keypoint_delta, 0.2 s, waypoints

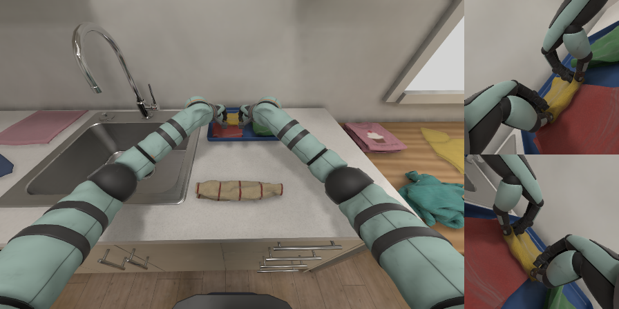R 44 379 570, -14 93 33, -30 -36 89, 0, tips 14 35 103, 18 47 105, 4 49 105. L -40 377 569, 14 93 34, -29 36 -89, 0, tips 16 -37 103, 19 -48 105, 4 -46 104. Base. Head 0 35. Camera 1320, 0 71 70, 100 0 0

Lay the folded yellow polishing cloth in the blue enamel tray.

R500500499502503489497497505t499491501i500506500m500504500 L500499500498504487503499503t497510502i498496500m500494502
